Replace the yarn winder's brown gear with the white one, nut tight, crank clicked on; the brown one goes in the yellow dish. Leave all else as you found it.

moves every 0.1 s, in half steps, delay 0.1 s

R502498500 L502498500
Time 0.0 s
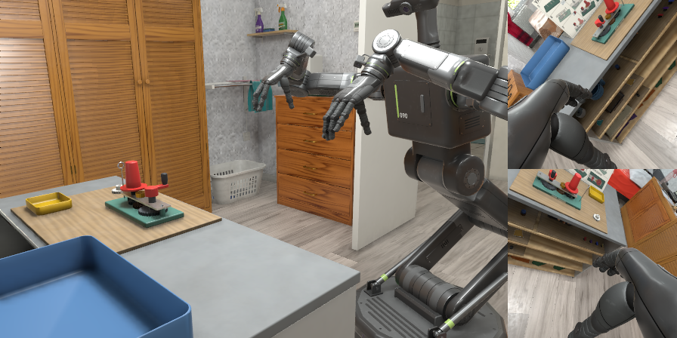C513 R514531594500600500407500463096t515488623i521606624m504606625r487607622l472604602e541515676 L556539504500600500593500537096t515512623i521394624m504394625r487393622l472396602e625515453

hold
Li501500500r500511501l500502501
Li502500500m501500500r500542494l502524507
Li502500500m502500500r502563467l506554496
Lr503550448l507560468
Ll505537455
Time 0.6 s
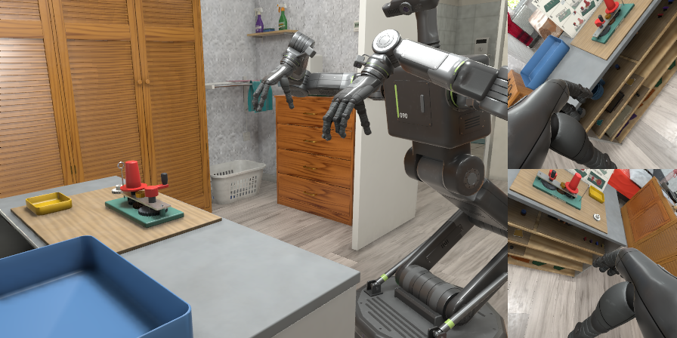C513 R514531594500600500407500463096t515488623i521606624m504606625r487607622l472604602e541515676 L556539504500600500593500537096t515512623i523395624m505394625r488439613l474425609e625515453

Ll501510465
Ll500500486
Lr500499495l500499494
hold
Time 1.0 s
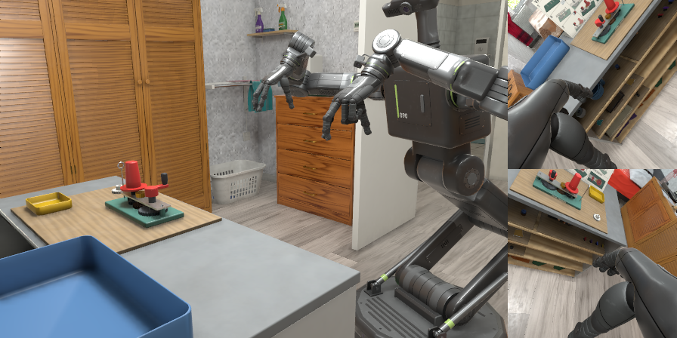C513 R514531594500600500407500463096t515488623i521606624m504606625r487607622l472604602e541515676 L556539504500600500593500537096t515512623i523394624m506394625r490461570l478462563e625515453

Ri501500500r500489501l500498501
Ri502500500m501500500r500458494l502476507
Ri502500500m502500500r502437467l506446496
Rm502500500r503450448l507440468
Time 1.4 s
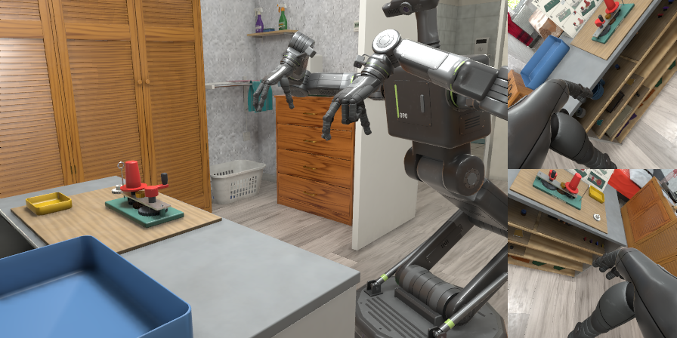C513 R514531594500600500407500463096t515488623i522605624m504606625r487589622l472597606e541515676 L556539504500600500593500537096t515512623i523394624m506394625r490460566l479461560e625515453

Rl505463455
Rl501490465
Rl500500486
Rr500501495l500501494
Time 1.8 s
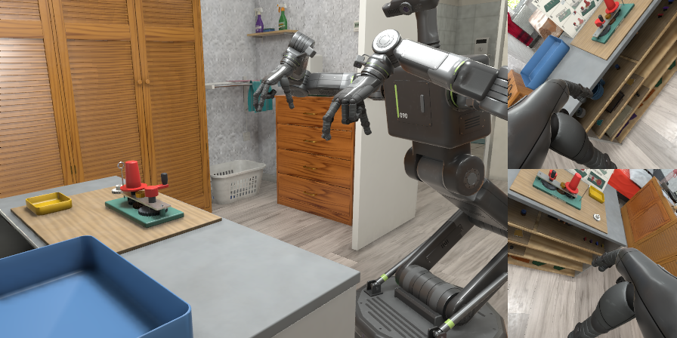C513 R514531594500600500407500463096t515488623i523606624m506606625r490539571l479538566e541515676 L556539504500600500593500537096t515512623i523394624m506394625r490460566l479461560e625515453

R504490502 L502490502e496506502
R504472502500500502500e504486496 L504472502500500502500e491508510
R506452502e508472494 L506454502e491502516
R506444500e508460494 L504444500e493494520
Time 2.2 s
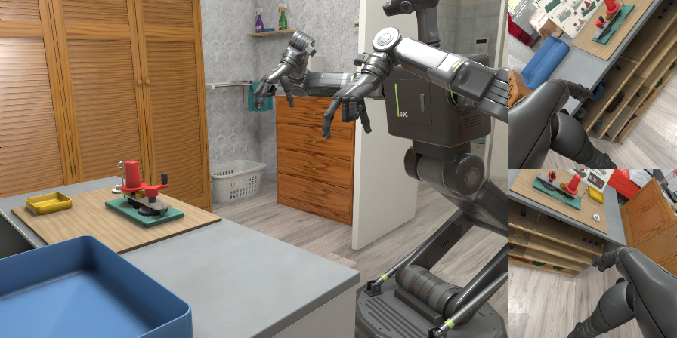C513 R514529594500600500407500463096t515488623i523606624m506606625r490540566l479539560e542513675 L556537504500600500593500537096t515512623i523394624m506394625r490460566l479461560e624516454

R502444500e510456495 L502446500e491490522
R498454500e510458497 L500454500e493490522
R498470498e512464501 L498468500e497496520
R498488500500500498500e506482500 L498488498500500498500e493512518
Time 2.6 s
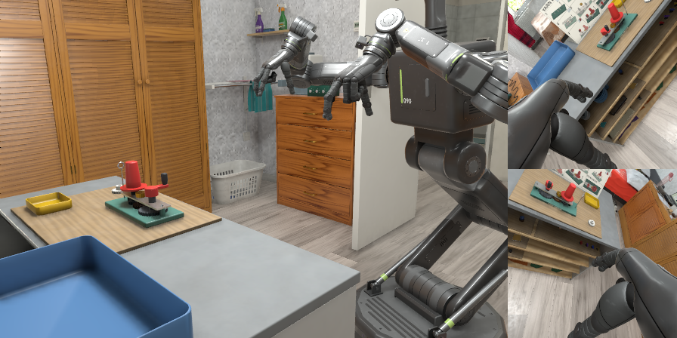C513 R515518594500600500407500463096t515488623i523606624m506606625r490540566l479539560e544505674 L557526504499600500593501537096t515512623i523394624m506394625r490460566l479461560e623514458

R500498500 L500498500e491516512
hold
hold
hold
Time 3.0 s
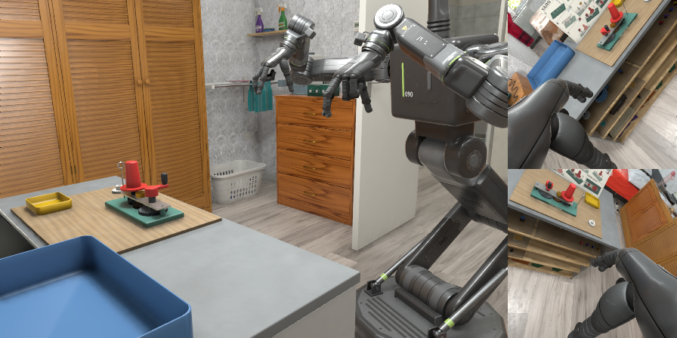C513 R514517594501600500407501463096t515488623i523606624m506606625r490540566l479539560e545503674 L556525504501600500593499537096t515512623i523394624m506394625r490460566l479461560e622516460

hold
R507512484500494502500t500505501i500492501m500495500 L481510509500508502500t500495501i500508501m500505500e500490498
R510530465500488500500t500510501i500486501m500489500 L459524516500516500500t500490501i500514501m500511500e492492502
R515548445500482500500t500511501i501486500m500488500 L437536523500524500500t500489501i501514500m500512500e477506513
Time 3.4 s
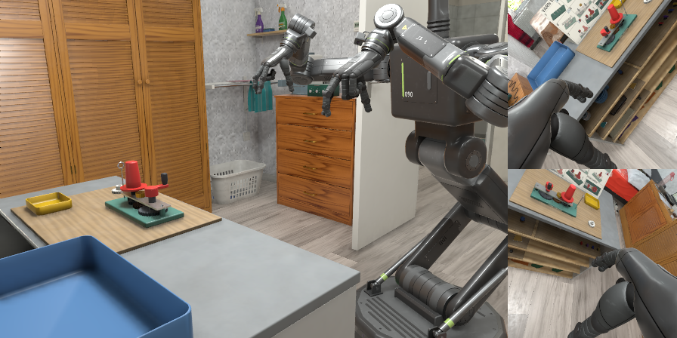C513 R515517593500600500408500462096t515489623i523603625m506605625r490540566l479539560e544503674 L555526504500600500594500535096t515511623i523397625m506395625r490460566l479461560e622516460

R516556435500478500500t500513500i501489500m500488500 L424542530500530500500t500487500i501511500m500512500
R520562431500474500500t500512500i500488500m500488500 L420546532500532502500t500488500i500512500m500512500
R520562431500474500500t500512500i500494500m500488500 L424546532500532502500t500488500i500513500m500512500
R520560431498476502500t500506500i500495500m500494500 L440536527500526502500t500488500i500505500m500512500e468530528
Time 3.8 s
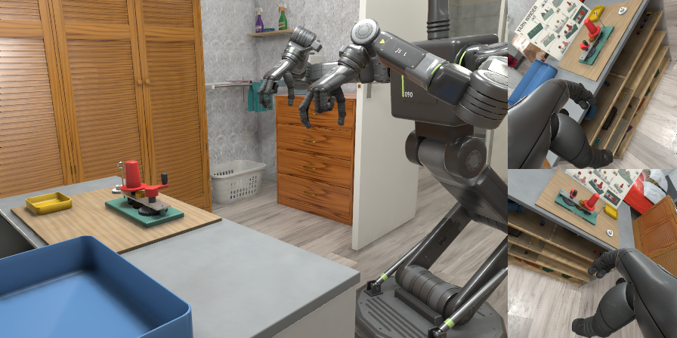C513 R517527583501600500413501451071t515503624i524587625m506591625r490540566l479539560e542508667 L543533509501600500598499520071t515497624i524413625m506409625r490460566l479461560e616518464

R520556433498478502500t500504500i500497500m500495500 L457526520500518502500t500496500i500504500m500505500
R517544449498482500500t500499500i500499500m500499500 L477512509500510502500t500497500m500505500
R512530463500486500500t500511499i499494500m500494499r500500499l500500499 Lt500497500
R507516482t500502500i500499500m500498500r500500499l501500500 Lt500490499i500505499m500506499r500500499l500500499
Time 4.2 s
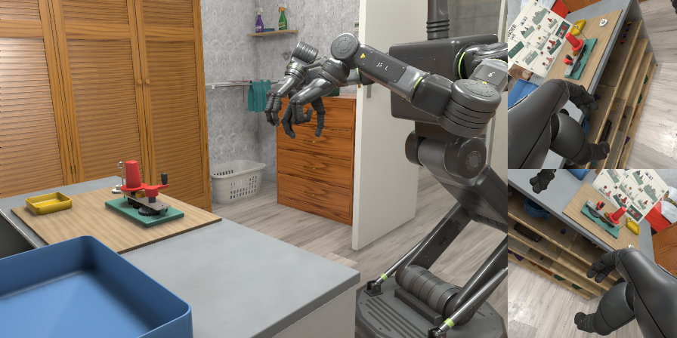C513 R520540568500600500423500436054t515511624i524580625m506581625r490540566l479539560e539514660 L531540514501600500600499503049t515486624i524423625m506421625r490460566l479461560e611522468

R504504494t500509499i500495499m500495499 Lt500499500i500501500m500501500r499500500l501500500
Rt500497500i500502500m500501500r500500501 Lt500501500i500499500r499500500
Ri500502500 Lr500500501
hold
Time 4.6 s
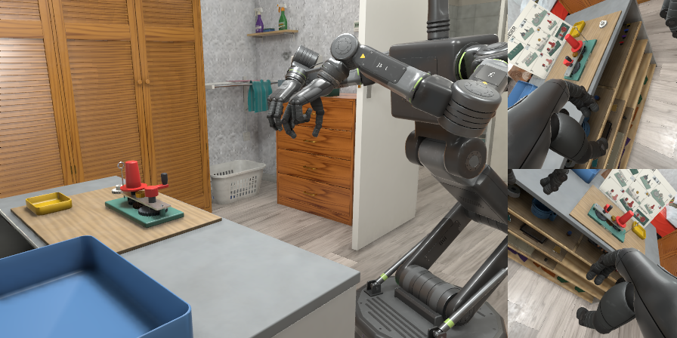C513 R521543566500600500425501434043t515518624i524576625m506577625r490540566l479539559e539516658 L531540514500600500600500503042t515482624i524425625m506425625r490460566l479461559e611522468

hold
R502496500
R504494500 L504496500r500500499
hold
hold
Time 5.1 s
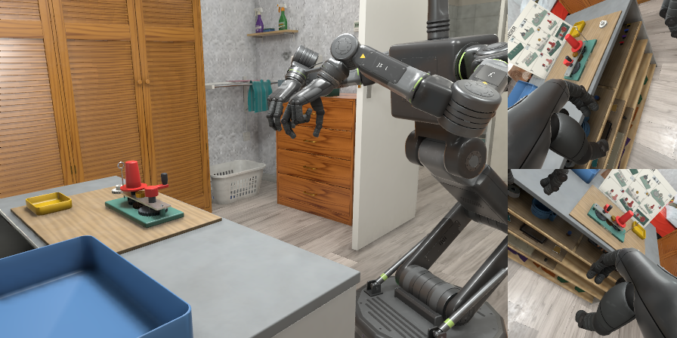C513 R521542566500600500425501434050t515514624i524579625m506579625r490540567l479539560e539516658 L531540514500600500600500503044t515483624i524424625m506424625r490460567l479461560e611522468

hold
hold
B503497502
B509493505
B516488508
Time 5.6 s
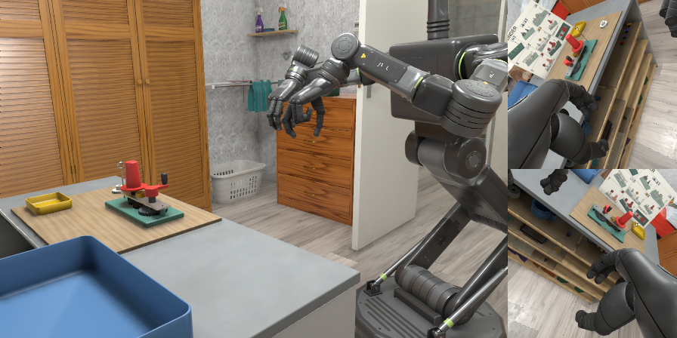C513 R521542565500600500425500434050t515514624i524579625m506579625r490540567l479539560e538515658 L531540514500600500600500503044t515483624i524424625m506424625r490460566l479461560e611522468

L496500504 B523483511
B529479515
B534475518
B539471521
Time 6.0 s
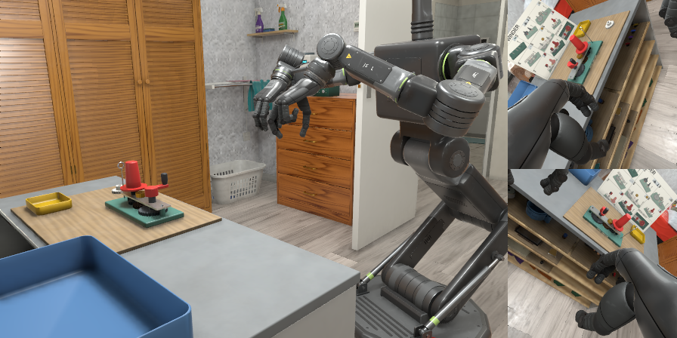C513 R508542564500600500428500431050t515514624i524579625m506579625r490540567l479539560e525516657 L520540513500600500600500507044t515483624i524424625m506424625r490460566l479461560e604522470

R500498502 B543468523
B547466525
B550464526
B554461528
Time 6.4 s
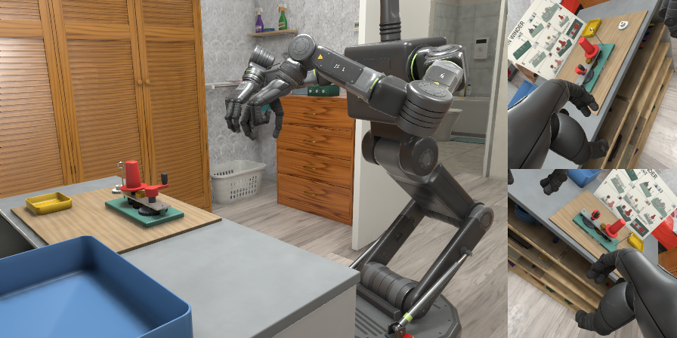C513 R487542560500600500433500425050t515514624i524579625m506579625r490540567l479539560e498516654 L502540509500600500599500514044t515483624i524424625m506424625r490460566l479461560e589522473

B555460529
B556459529
B557459529
B556459529
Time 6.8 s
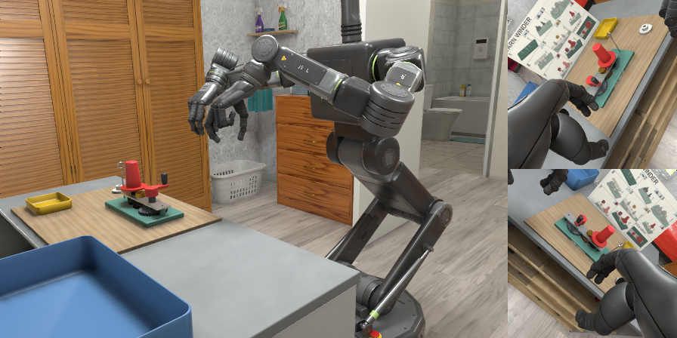C513 R460542552500600500440501420050t515514624i524579625m506579625r490540567l479539560e463515647 L480540504500600500597500523044t515483624i524424625m506424625r490460566l479461560e571522475

B554460529
B553462528
B550464526
B545466524
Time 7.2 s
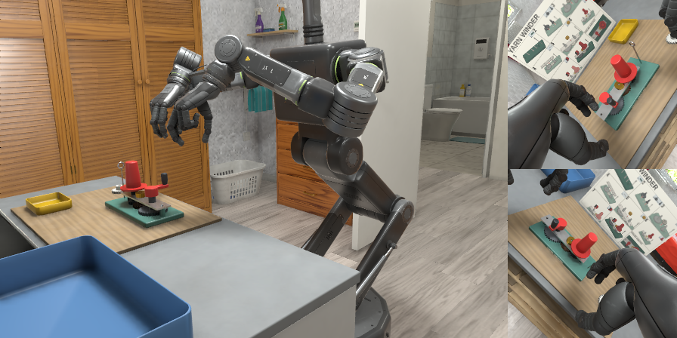C513 R435542543500600500447500415050t515514624i524579625m506579625r490540567l479539560e429515638 L459540496500600500595500531044t515483624i524424625m506424625r490460566l479461560e552522475

B542469522
B537473519
B531477516
B526481514
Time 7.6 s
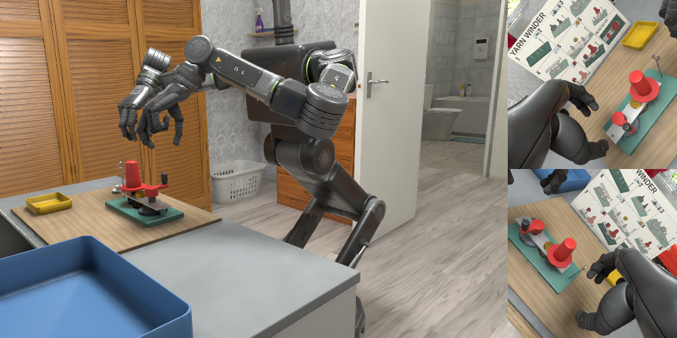C513 R417542535500600500453501412050t515514624i524579625m506579625r490540567l479539560e404515629 L444540490500600500593500537044t515483624i524424625m506424625r490460566l479461560e537522475

B519486510
B513490507
B506495503
hold
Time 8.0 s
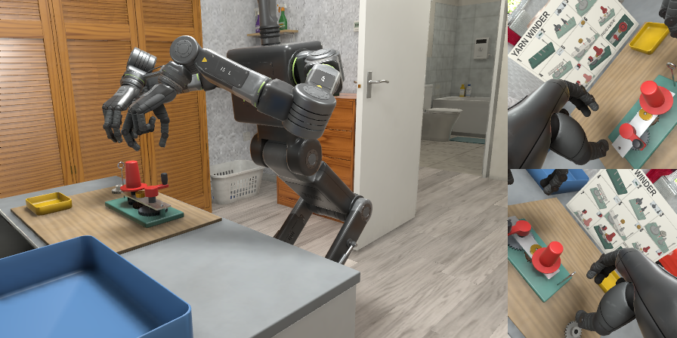C513 R409542531500600500456501410050t515514624i524579625m506579625r490540567l479539560e392515623 L437540486500600500592500540044t515483624i524424625m506424625r490460566l479461560e530522474

hold
hold
hold
hold
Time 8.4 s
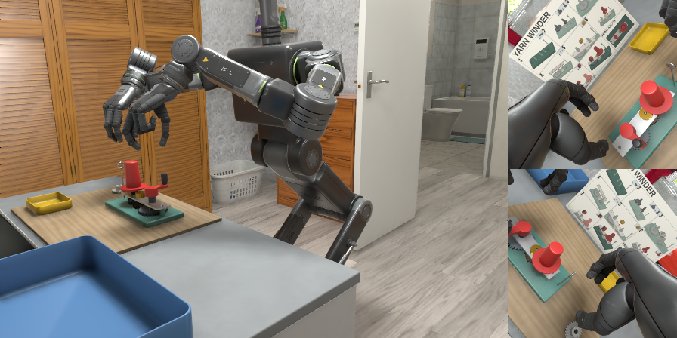C513 R410542531500600500455500410050t515514624i524579625m506579625r490540567l479539560e391515623 L438540486500600500592500540044t515483624i524424625m506424625r490460566l479461560e530522474

hold
hold
L502498502500502500500
L502506502500510500500
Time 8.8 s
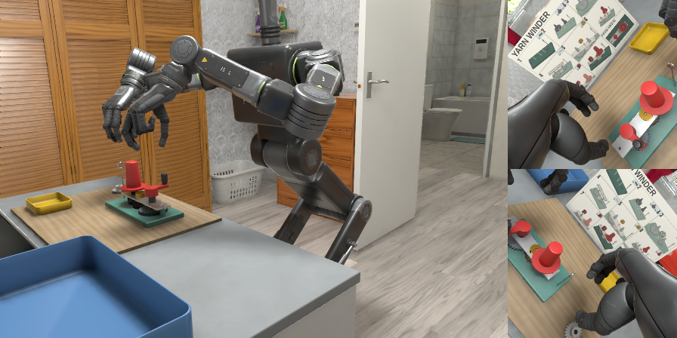C513 R409542531500600500455501410050t515514624i524579625m506579625r490540567l479539560e391515623 L438540486500600500592500540044t515483624i524424625m506424625r490460566l479461560e529522474

L500514504500520500500
L498522504500528500500
L498526506500534500500
L500528508500538502500
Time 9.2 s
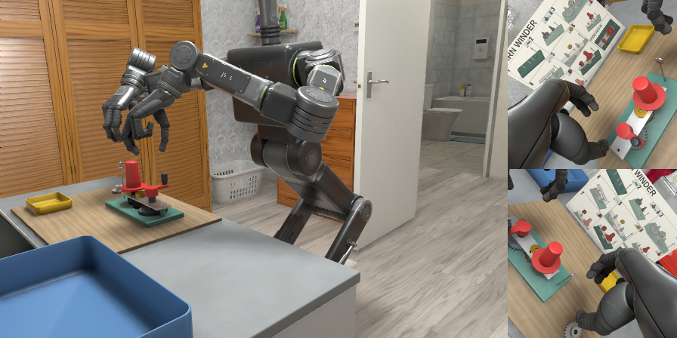C513 R409542531500600500455500410050t515514624i524579625m506579625r490540567l479539560e391515623 L437543487501600500597499526044t515483624i524424625m506424625r490460566l479461560e531524474

L500530508500540502500
L498540508500540500500
L498550506500536500500
L500572506500526500500
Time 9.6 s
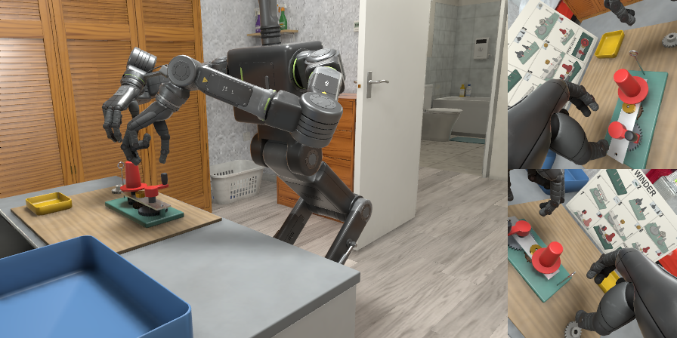C513 R409542531500600500455500410050t515514624i524579625m506579625r490540567l479539560e391515623 L437551488500600500600500499044t515483624i524424625m506424625r490460566l479461560e533527474

L500586502500516500500
L502578502
L502556502
L502528502
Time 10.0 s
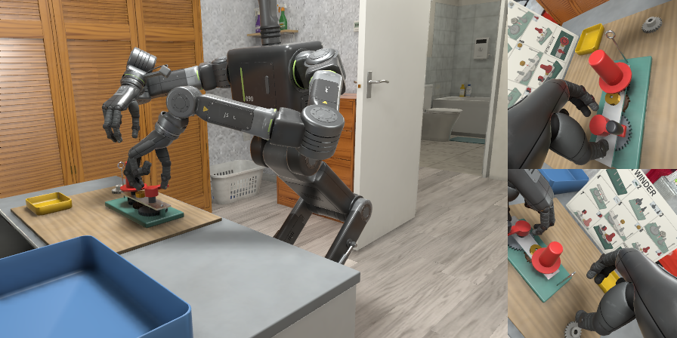C513 R409542531500600500455501410050t515514624i524579625m506579625r490540567l479539560e391515623 L436566489501600500599499488044t515483624i524423625m506424625r490460566l479461560e535534477

hold
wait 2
Lt500494500i500505500m500506500
Lt500489500i500511500m500511500
Lt500488500i500511500m500512500
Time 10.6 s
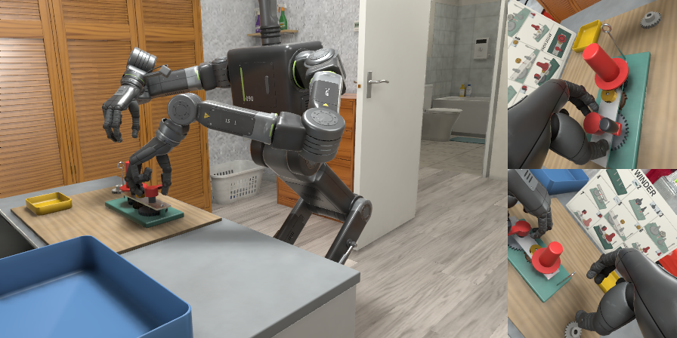C513 R409542531500600500455500410050t515514624i524579625m506579625r490540567l479539560e391515623 L436569489500600500599500489044t515483624i524424625m506424625r490460566l479461560e536536477

Lt500490500i500510500m500505500
Lt500500499i500501500m500502499
Lt501487496i499506498m500508496r500500498l500500498
Lt502475491i498512496m500514494r500500497
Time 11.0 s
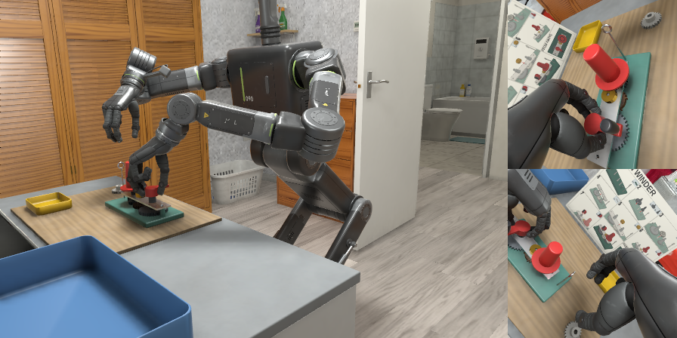C513 R409542531500600500455500410050t515514624i524579625m506579625r490540567l479539560e391515623 L436569489500600500599500489026t515474624i524433626m506433626r490460566l479461560e536536477

Lt502478493i498511496m500512495r500500497l500500497
L502494500t502477492i498512496m500513495r500500497
L502490500r500500497l501499498
L502484500t502478493r500500497l501499498
